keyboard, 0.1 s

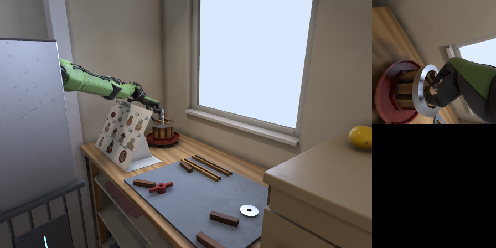R -173 378 1396, 33 84 -44, 80 -1 59, 11, tips 16 28 124, 16 64 125, 7 45 63, -10 43 56. Camera 529, 0 28 96, 100 0 0

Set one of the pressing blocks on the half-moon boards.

> r11 x1 middle 0 -1 3 ring 0 -1 2
